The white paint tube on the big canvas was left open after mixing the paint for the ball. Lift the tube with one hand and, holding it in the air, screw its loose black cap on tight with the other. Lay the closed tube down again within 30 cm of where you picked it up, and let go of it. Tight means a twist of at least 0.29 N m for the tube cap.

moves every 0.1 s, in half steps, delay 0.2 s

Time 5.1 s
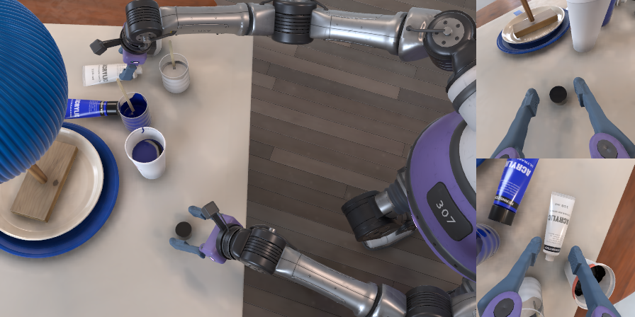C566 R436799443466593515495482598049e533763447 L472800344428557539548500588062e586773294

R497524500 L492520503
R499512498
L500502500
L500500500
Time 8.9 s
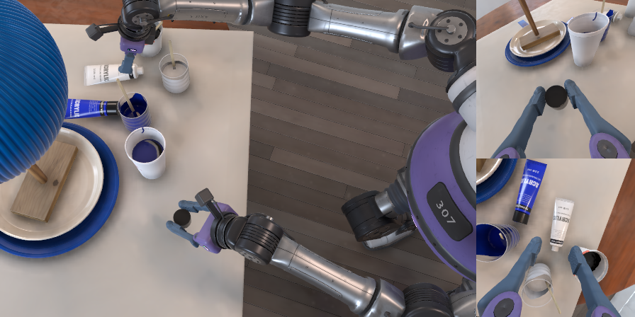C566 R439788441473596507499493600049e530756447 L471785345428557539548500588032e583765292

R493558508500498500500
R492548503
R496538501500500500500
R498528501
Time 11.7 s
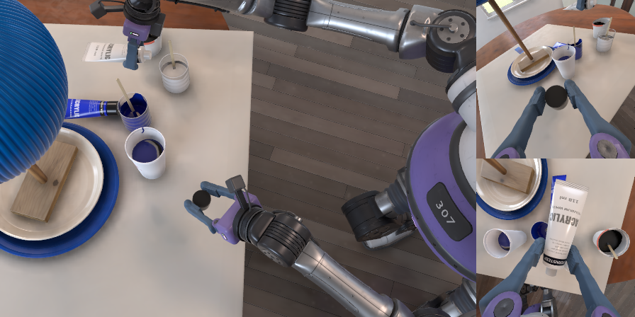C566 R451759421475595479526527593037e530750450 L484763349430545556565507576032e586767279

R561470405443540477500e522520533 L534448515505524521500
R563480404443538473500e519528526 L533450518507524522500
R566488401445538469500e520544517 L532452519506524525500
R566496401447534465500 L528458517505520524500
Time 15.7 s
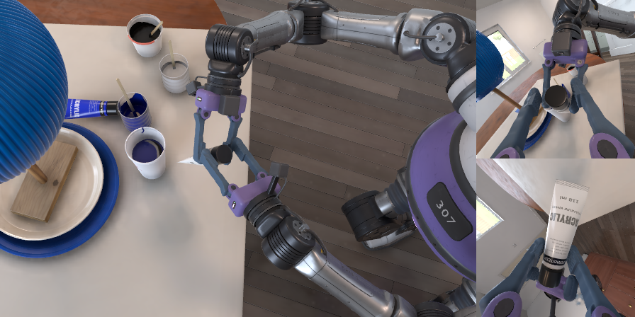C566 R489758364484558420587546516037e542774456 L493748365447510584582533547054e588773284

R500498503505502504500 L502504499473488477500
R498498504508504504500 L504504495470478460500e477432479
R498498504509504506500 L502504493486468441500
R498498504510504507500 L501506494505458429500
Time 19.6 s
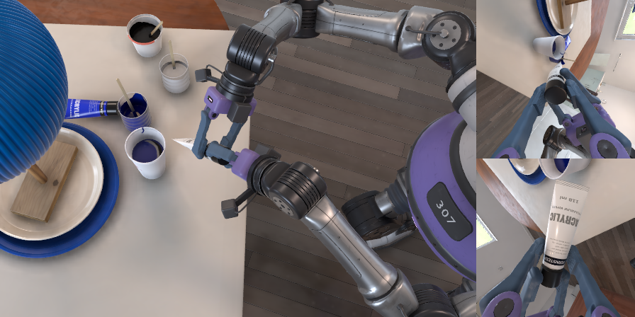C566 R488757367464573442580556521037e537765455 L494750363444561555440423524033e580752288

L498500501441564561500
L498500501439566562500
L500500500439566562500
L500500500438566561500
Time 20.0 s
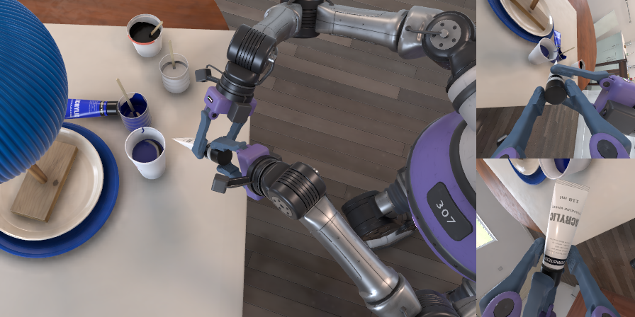C566 R488757367464573442580556521037e537765455 L493750363444561555495431572033e580748285

L501500502438566561500
L500500503440568560500
L498500501440568560500
L498500501439566562500
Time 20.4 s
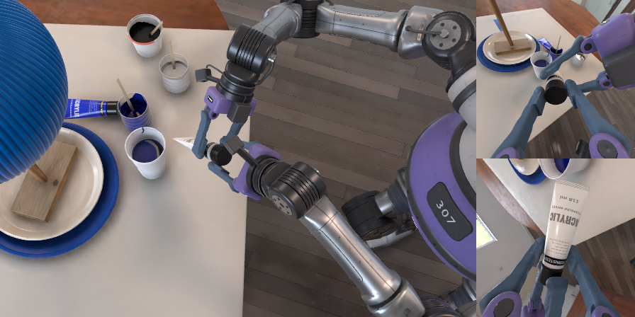C566 R488757367464573442581555521037e537765455 L493750363443561555558482579033e580744282

L501500502439566562500
L501500502438566561500
L500500503438568561500
L498500501440568560500
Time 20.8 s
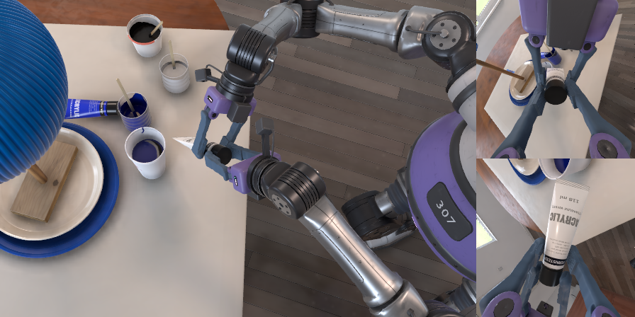C566 R488757367464573442581556521037e537765455 L493750363443561555582545534033e580740281

L498500501440566560500
L500500500439566562500
L501500502439566562500
L500500503440566560500e500500500
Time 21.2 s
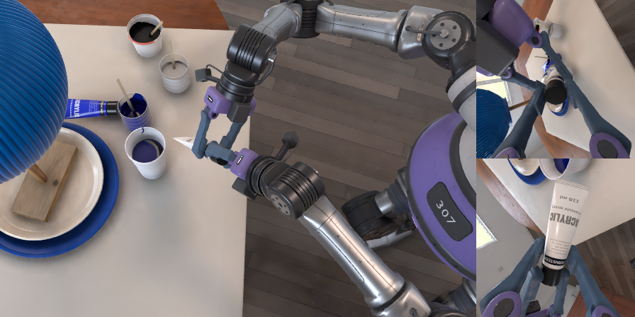C566 R488756367464573442581555521037e537765455 L493750363444562555552578466033e580737280

L500500503440568560500
L500502503440566560500
L501500502448556551500
L501500502458546541500
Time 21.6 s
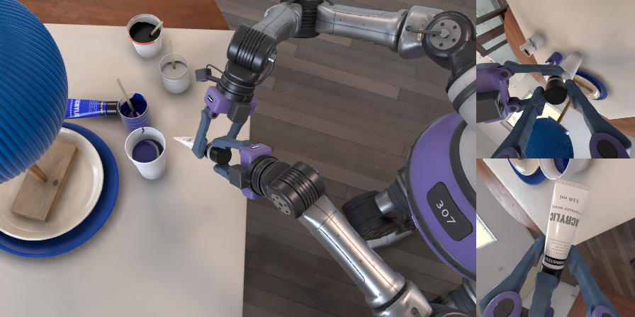C566 R488757367464574443581555520037e537765455 L493750363444561555488560421033e580736280

L498502501468534531500
L498504497477524522500
R501496502502500499490 L498504497487514512500
R501498502502500499467 L499504496494504505500
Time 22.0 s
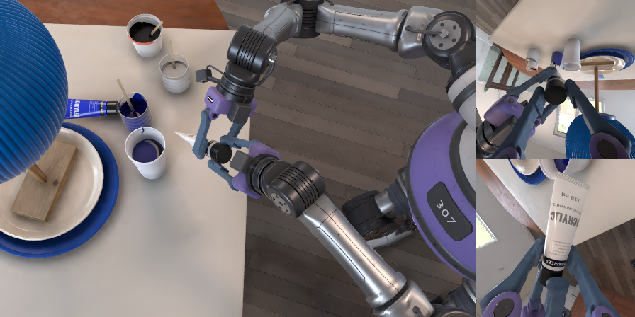C566 R488757367464573442581556520034e537766455 L493750364444561556449527419033e580735279

hold
R501496504
hold
hold
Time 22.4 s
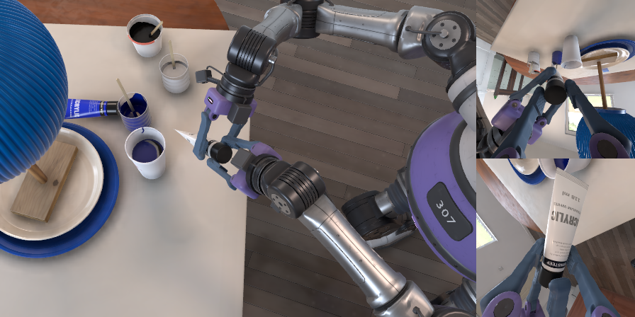C566 R488757366464573442581556520032e537766455 L493750364444561556444523420033e581735279

hold
R500500500500500500500
hold
hold
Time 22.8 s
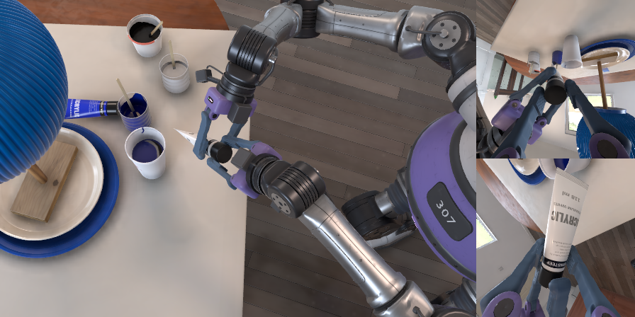C566 R488757366464573442580556520032e537766455 L493750364444561556444523420033e581735279

hold
R500500500500500500500
hold
L498502497
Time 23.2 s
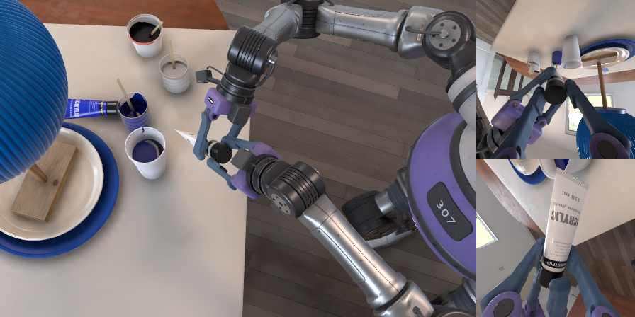C566 R488757366464573442580556520032e537766455 L493750364444561556444522420033e581735279

hold
hold
R501498502500500500514
hold
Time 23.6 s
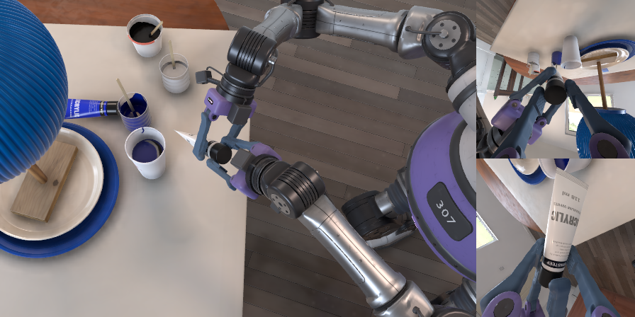C566 R488757366464573442580556520032e537766455 L493750364444561556444522420033e581735279

hold
hold
hold
hold
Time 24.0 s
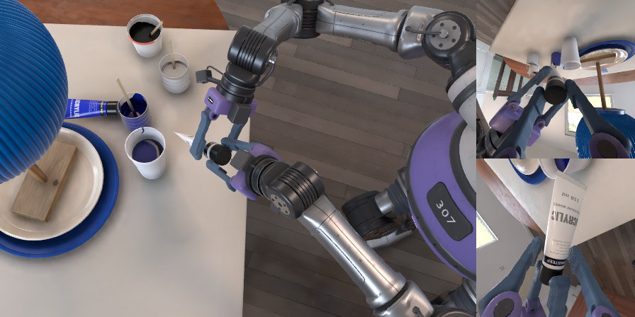C566 R488757366464573442580556520046e537766455 L493750364444562555445522419033e580735279

R501500502502500499500 L500498500508492494500
R502496503 L500498500522476479500
R502494503502498499500 L500500500532466469500
R502494503 L501500502533464468500
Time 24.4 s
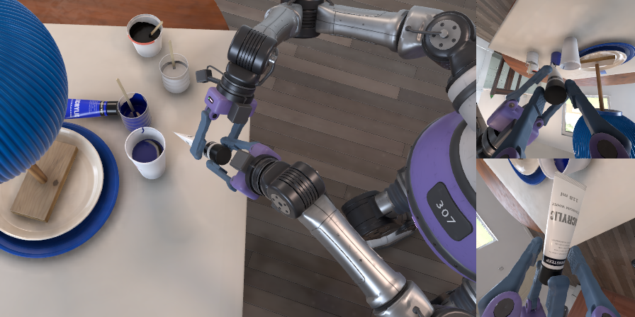C566 R488757367464573442581556520046e537765455 L493750364443561555454532417033e580735279

R501496502 L500500500527474475500
R501498502 L500500500512488489500
L500500500
hold
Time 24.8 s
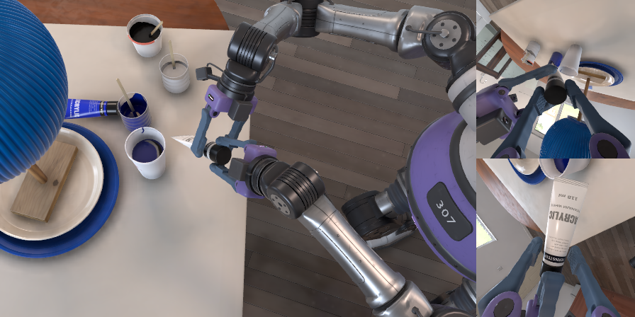C566 R489756367465574442581555521046e537765455 L493750364444561555478553418033e580736280

R500500500500500500460
R500500500500500500460
R500500500500500500460
R500500500500500500461
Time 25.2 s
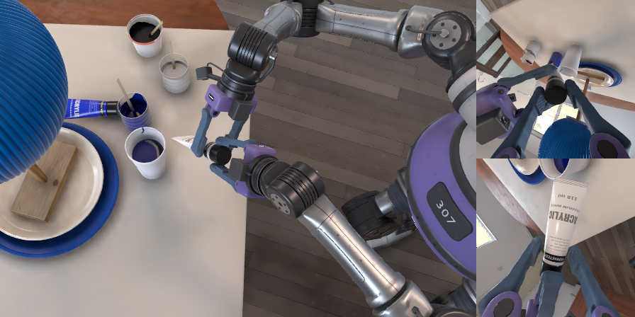C566 R489756367465574442581555521039e537765455 L493750364444561555478553418033e580736280

hold
hold
L500498500496506505500
L500498500488514514500
L500500500482520519500
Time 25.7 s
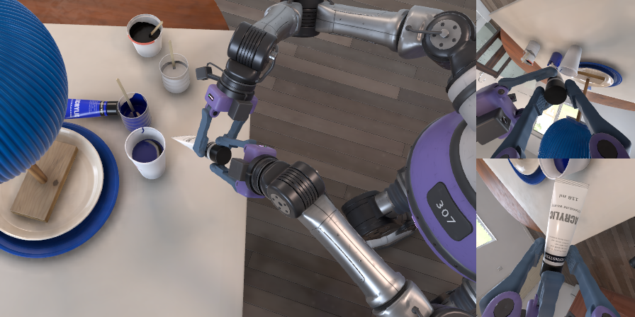C566 R489756367464573442581556521037e537765455 L493750364444561555476552418033e580736280

L500500500480522520500
L500500500482520519500
L500500500483518518500
L501500502487514512500
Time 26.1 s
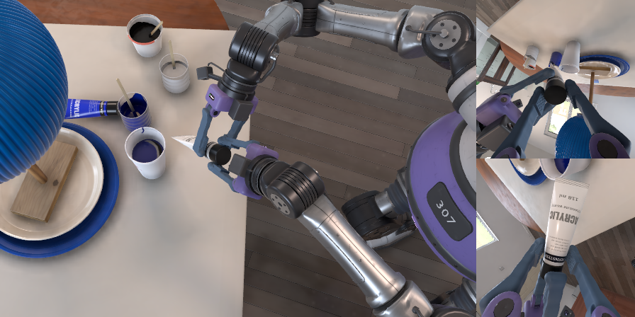C566 R489756367463573442580556520037e537765455 L493750364443561555459537417034e580735279

hold
hold
L502500499498502501537
hold
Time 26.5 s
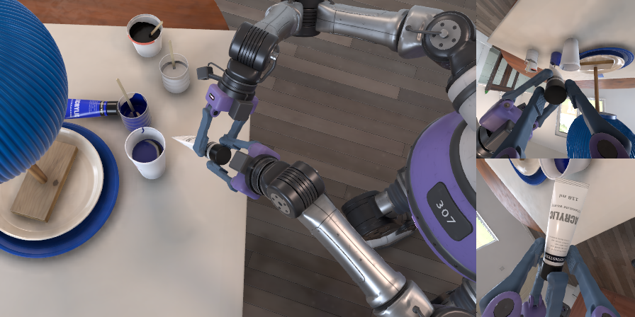C566 R489756367464573442580556520037e537765455 L493750364443561555453531417033e580735280

hold
hold
L500500500500502503500
hold
R498498501 L502498499
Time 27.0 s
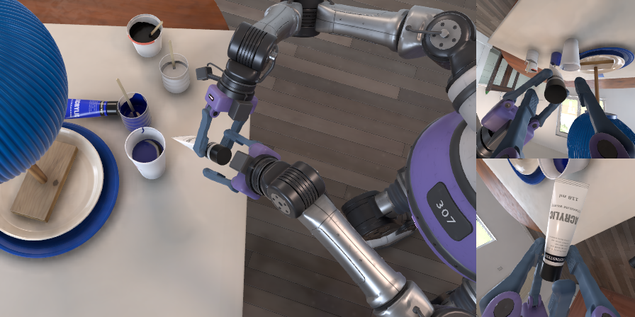C566 R489756367465574442581555521037e537765455 L493750364443561555452530418071e581735279

R495498514501500502500 L512486486
R494498529504498502500 L525474474
R493504545511490504500 L537464465
R491510559520480510500 L541458462
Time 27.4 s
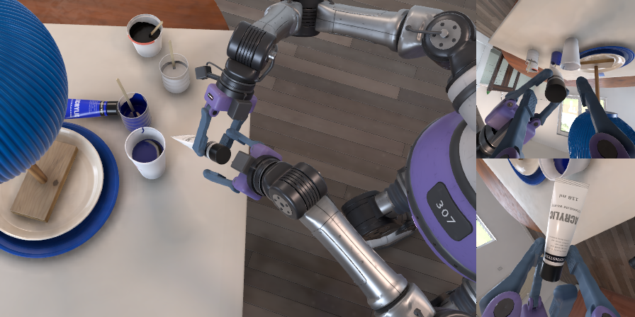C566 R488756369464574443580556522037e538764457 L495748362443561555451529418071e582734275

R491518569532468516500 L543456461
R493526575542458519500 L545458459
R494534576547448520500 L541460462
R496540578550442517500 L537466465
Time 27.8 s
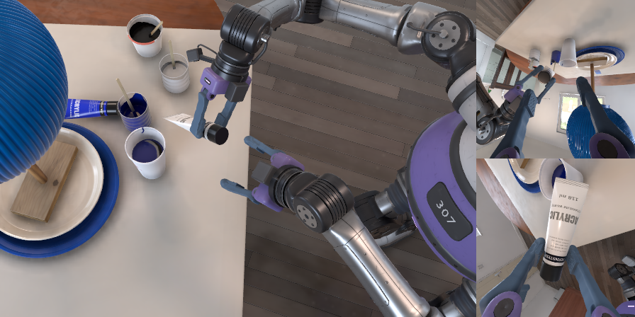C566 R486759383468581451568556547037e542760465 L504739353443561555451529418071e586730264

R496546578551438515500 L531474472
R498552574551434512500 L525480479
R498560574550430507500 L512488489
R498568574547430503500
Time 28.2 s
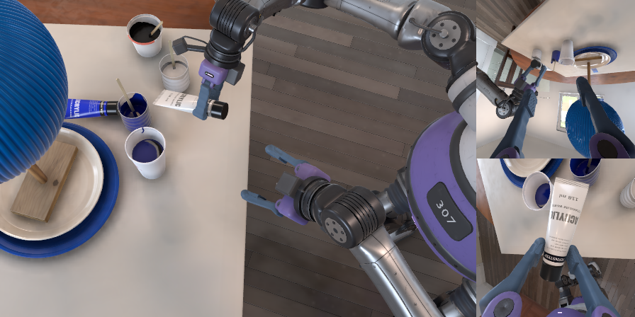C566 R485768400475592471531536588037e545755471 L512732346443561555451529418071e591727256

R499580573540438500500
R500588567530450497500
R499586553520468497500
R501580534509486498500
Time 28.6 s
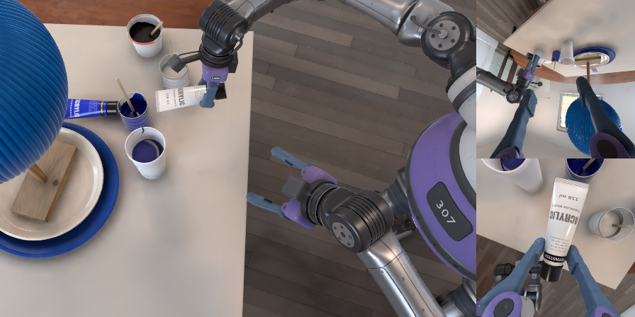C566 R485785416483598492483505598037e550754476 L513731345443561555451529418071e591727256

R501568522503496500500
R501554514
R500538507
R501526502
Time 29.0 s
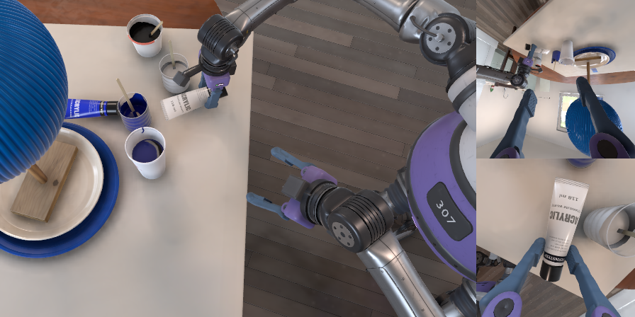C566 R485802424485599497472499596037e553754479 L513731345443561555451529418071e591727256

R500514500
hold
hold
hold
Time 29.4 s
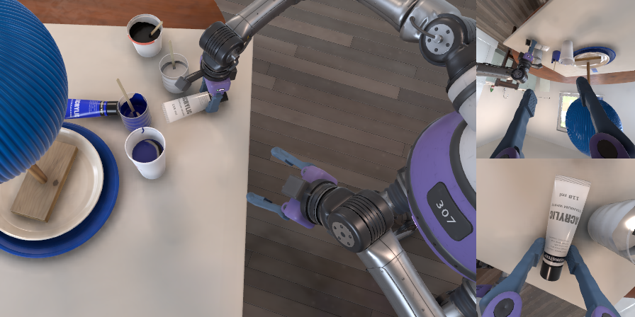C566 R485807424484599497472499596037e554755479 L513731345443561555451529418071e591727256

R500500500
hold
hold
hold
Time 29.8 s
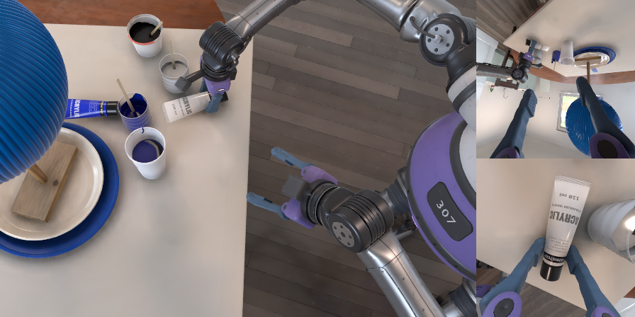C566 R485807424484599497472499596037e554755479 L513731345443561555451529418071e591727256

R500500500500500500525
hold
hold
hold
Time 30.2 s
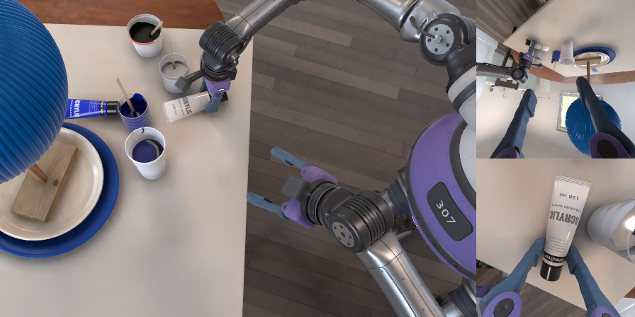C566 R485807424484599497472499596037e554755479 L513731345443561555451529418071e591727256

hold
hold
R500494500
R502480499
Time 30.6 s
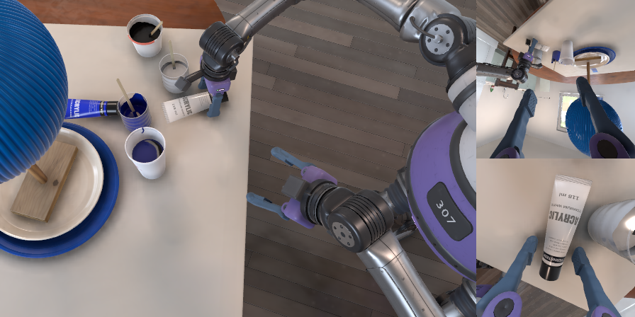C566 R485807424484599497472499596062e554755479 L513731345443561555451529418071e591727256

R502462499
R503448500
R504438499
R504432499
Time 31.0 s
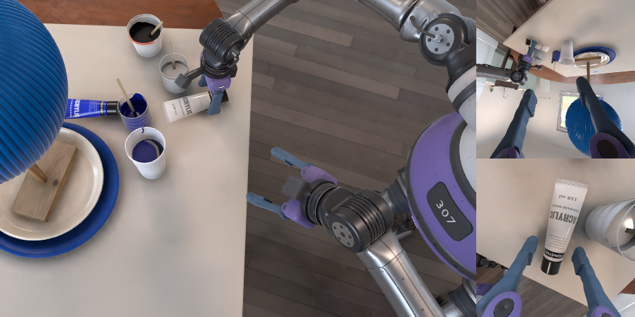C566 R486801424484599497472499596062e554753479 L513731345443561555451529418071e591727256

R504432502
R503436500
R503444500
R502456499
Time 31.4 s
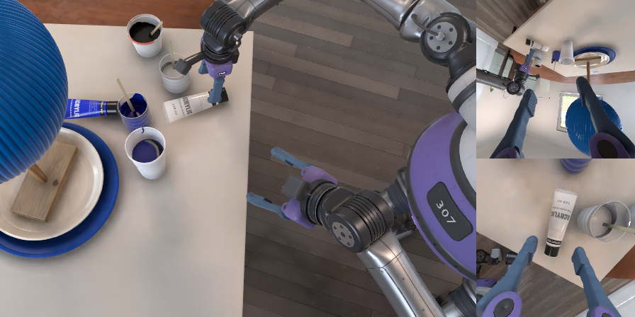C566 R487786424484599497472499596062e552751479 L513731345443561555451529418071e591727256

R500468500
R500484500
hold
hold
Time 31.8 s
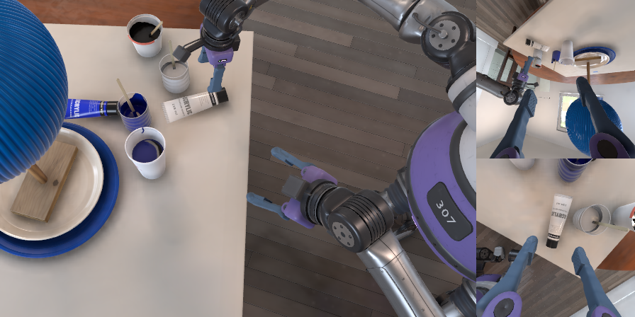C566 R487777424484599497472499596062e551750478 L513731345443561555451529418071e591727256

hold
hold
hold
hold
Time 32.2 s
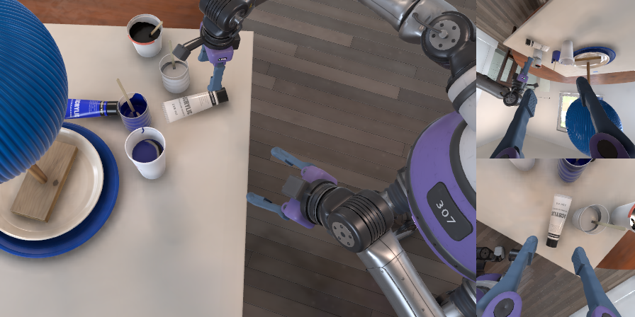C566 R487777424484599497472499596062e550750478 L513731345443561555451529418071e591727256

hold
hold
hold
hold
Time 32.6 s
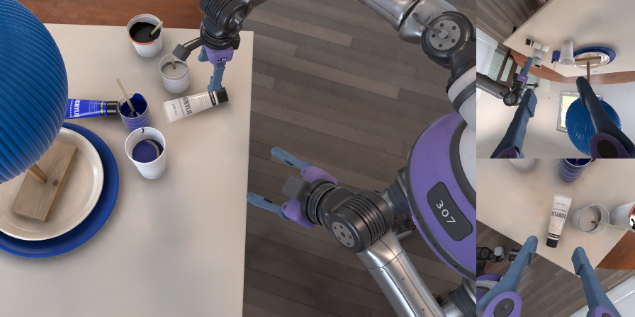C566 R487777424484599497472499596062e550750478 L513731345443561555451529418071e591727256

done
